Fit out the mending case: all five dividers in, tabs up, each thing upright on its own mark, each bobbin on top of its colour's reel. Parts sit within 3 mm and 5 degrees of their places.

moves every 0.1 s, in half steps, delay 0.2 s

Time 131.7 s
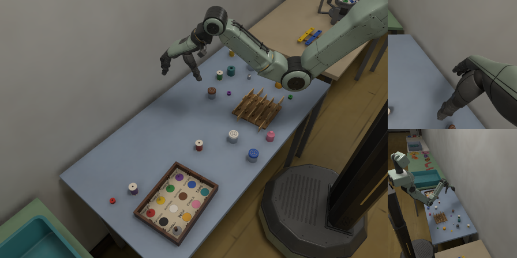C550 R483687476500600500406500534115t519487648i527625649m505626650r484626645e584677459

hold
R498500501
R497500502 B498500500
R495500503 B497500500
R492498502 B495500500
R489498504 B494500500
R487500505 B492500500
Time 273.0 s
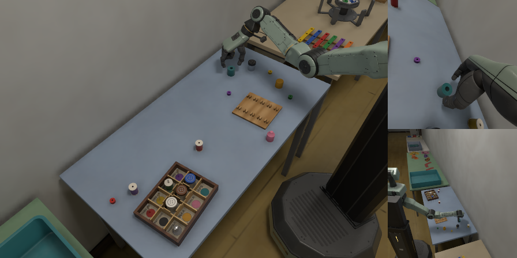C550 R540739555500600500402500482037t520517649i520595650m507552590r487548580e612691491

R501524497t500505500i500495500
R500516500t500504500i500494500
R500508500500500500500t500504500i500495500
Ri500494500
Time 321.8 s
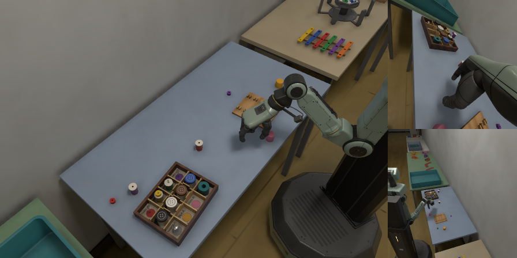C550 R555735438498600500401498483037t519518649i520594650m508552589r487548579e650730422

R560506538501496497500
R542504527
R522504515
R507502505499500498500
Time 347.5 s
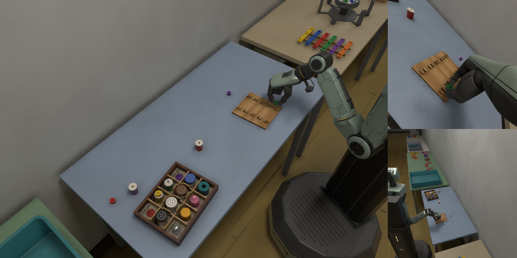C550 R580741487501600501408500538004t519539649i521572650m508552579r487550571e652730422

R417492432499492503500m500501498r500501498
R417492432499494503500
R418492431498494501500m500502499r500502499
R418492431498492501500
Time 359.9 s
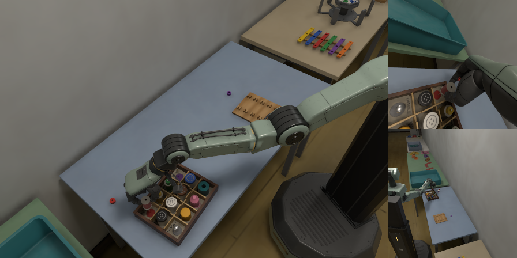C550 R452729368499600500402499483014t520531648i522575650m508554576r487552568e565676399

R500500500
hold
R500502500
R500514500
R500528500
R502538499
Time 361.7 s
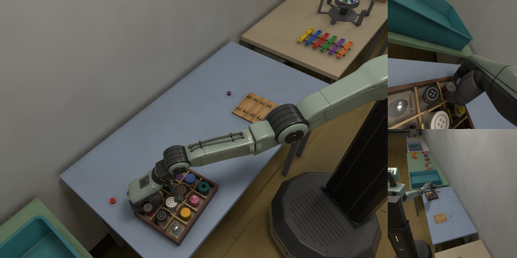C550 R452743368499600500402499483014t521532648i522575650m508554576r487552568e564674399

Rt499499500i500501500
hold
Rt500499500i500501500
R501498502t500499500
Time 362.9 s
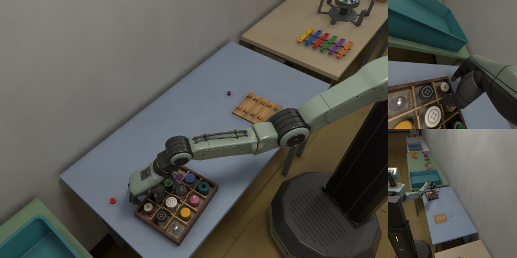C550 R455733373499600500402499483031t520522648i520589650m508554587r487549577e569683402

R549494569499502498500m500500501r500500501
R551496575
R553496578
R553496580501502497500
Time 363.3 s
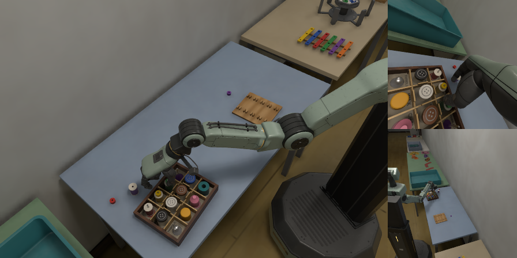C550 R465731387498600500401498484030t520523648i519589650m508553589r487549579e577697410

R553496578
R548498570
R542498559
R531498544
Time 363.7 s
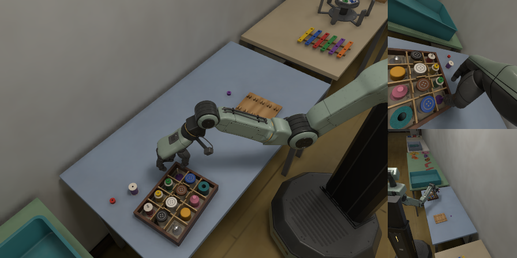C550 R477730404499600500401499484030t520523648i519589650m508553589r487548579e586706418

R519500531
R508500514
hold
hold
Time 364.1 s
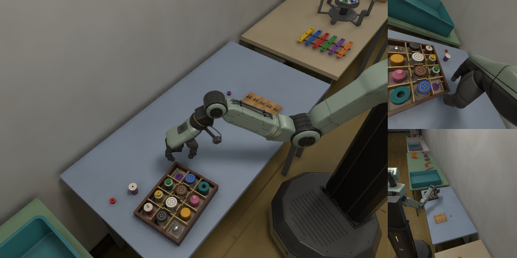C550 R482729411499600500401499484030t520523648i519589650m508553589r487548579e589709421

B501500500
B508500500
B520500500
B532500500
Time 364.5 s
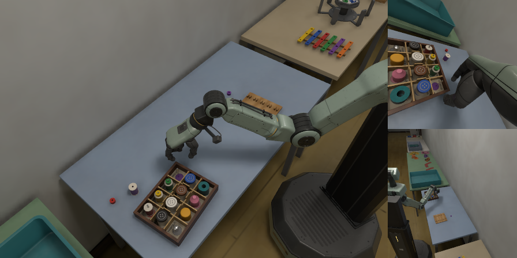C550 R480729410499600500401499484030t520523648i519589650m508553589r487548579e588708420

B542500500
B549500500
B553500500
B555500500
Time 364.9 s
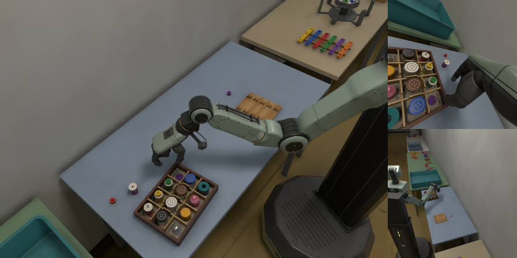C550 R462730401500600500401500484030t520523648i519589650m508553589r487548579e572708413

B553500500
B549500501
B541500501
B531500500
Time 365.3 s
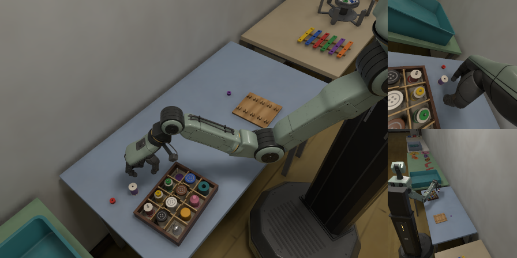C550 R443730392500600500401500484030t520523648i519589650m508553589r487548579e551708403

B520500500
hold
hold
hold
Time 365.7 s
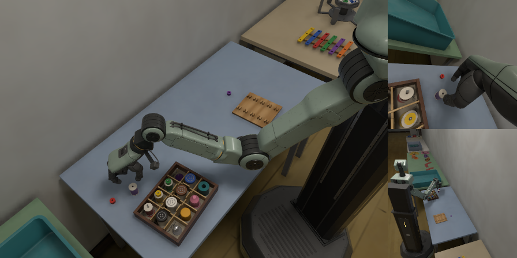C550 R435730388500600500401500484030t520523648i519589650m508553589r487548579e542708399

hold
hold
hold
hold
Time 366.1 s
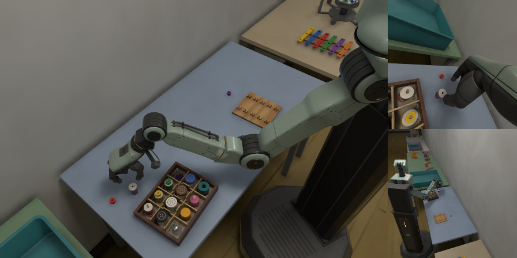C550 R435730388500600500401500484030t520523648i519589650m508553589r487548579e543708399

hold
R504512503t500501500i500497500
R504528503t500505500i500494500
R505534504
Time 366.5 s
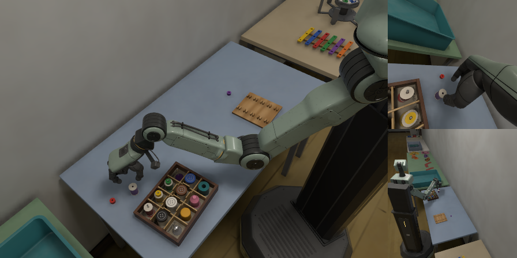C550 R436730388499600500401499484029t520523648i519589650m508553589r487548579e543709399

R505532504500502500500
R504532503t500499500i500498500
R502534499t500503500i501494499m500500499r500500499
R500534500t500499500i500499500m499500501r500500501
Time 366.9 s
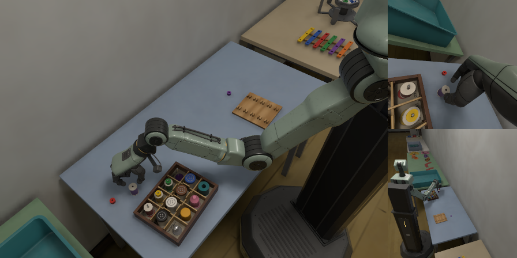C550 R436739389500600500401500485023t520526648i520583650m508553589r487548579e546711399

R500530500
R500522500t500501500r500500501
R500514500i500501500
R500508500
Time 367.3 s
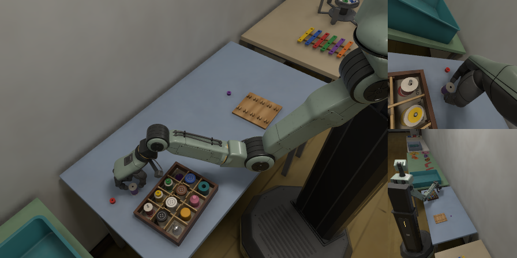C550 R436744389500600500401500485022t520527648i520582650m508553590r487548580e548712399

hold
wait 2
Rt500503500i500496500
Rt499504500i500495500
Rt499504500i500495500
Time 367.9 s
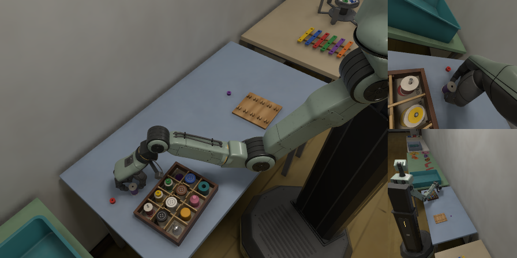C550 R436745389500600500401500485019t520529649i520582650m508553590r487548580e548712399

Rt500504500i501494500
Rt500502499i500497499m500500499r500500499
Rt501506499i501494498m500500497r500500497
Rt501510498i501491497m500500496r500500496
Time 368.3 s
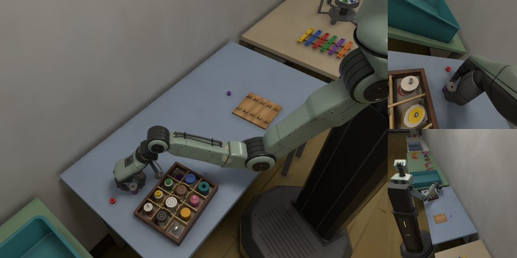C550 R436745389500600500401500485015t519531649i521578651m507553590r487548580e548712399

Rm500500496
Rt502511498i501491498m500500496r500500496
Rm500500496
Rm500500496r500500497
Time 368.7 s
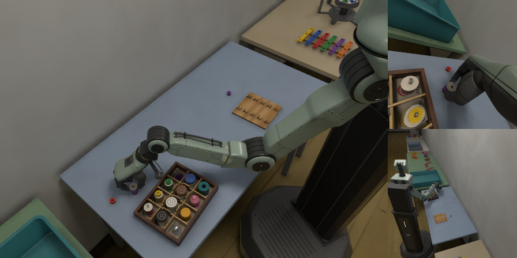C550 R436745389500600500401500485014t519532649i521577650m508553585r487549576e548712399

Ri501490498m500500496r500501497
hold
R505492502m500500497r500501497
R514476504m500500497r500501497
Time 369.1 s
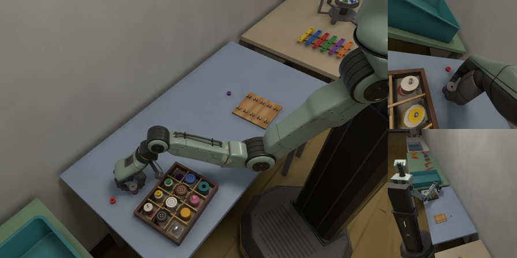C550 R436745389500600500401500485014t519533649i521577650m508553580r487550571e548712399

R531464510
R554458518m500501497r500501498
R571458525
R582460528
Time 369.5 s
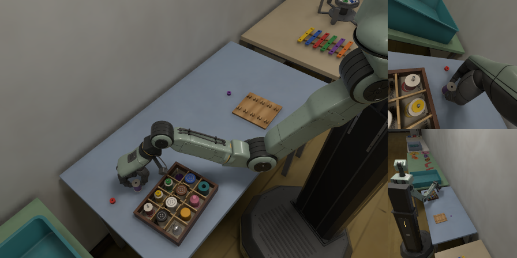C550 R443738392499600500401499485014t519533649i520577650m508553577r487550569e552715400

R587464529
R588466531
R585470530
R578474525
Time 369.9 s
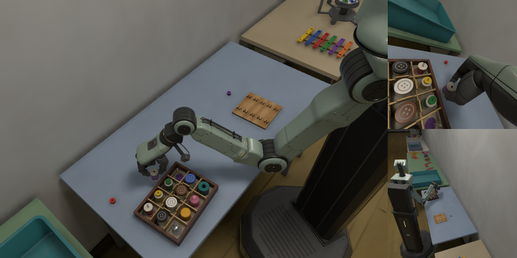C550 R462730398498600500401498485014t519533649i520577650m508554576r487551568e563721402

R564484521
R545496516
R526504511
R509502504
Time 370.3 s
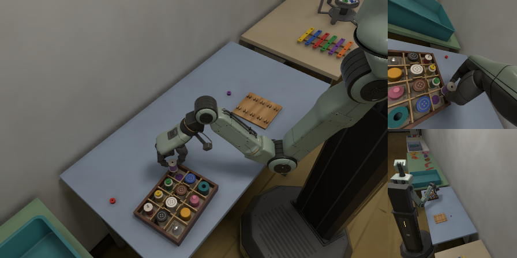C550 R476726403499600500401499485014t519533649i520577650m508554575r487551568e571724404

hold
hold
hold
hold
